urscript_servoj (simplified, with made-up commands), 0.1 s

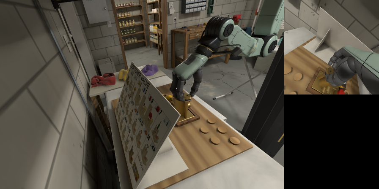R joints -38 -2 120 -6 -81 8, 446 289 160, 1 1 -100, 87 48 1, 33, tips 19 30 149, 31 82 150, 8 82 150, -13 48 80. Torso joints 806. Base. Camera 499 752 476, 24 -80 -55, -97 -20 -13
servoj([-0.6701, -0.0420, 2.0990, -0.1012, -1.4075, 0.1474])
rq_move(182)
set_thumb([0.019, 0.030, 0.149])
set_index([0.031, 0.082, 0.150])
set_middle([0.008, 0.082, 0.150])
set_ring([-0.013, 0.048, 0.080])
set_torso([0.806])
set_base([0.000, 0.000, 0.0000])

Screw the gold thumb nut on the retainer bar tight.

servoj([-0.6931, 0.0059, 2.0517, -0.1062, -1.4223, 0.1589])
set_thumb([0.020, 0.029, 0.149])
set_index([0.031, 0.081, 0.150])
set_base([0.000, 0.000, -0.0003])
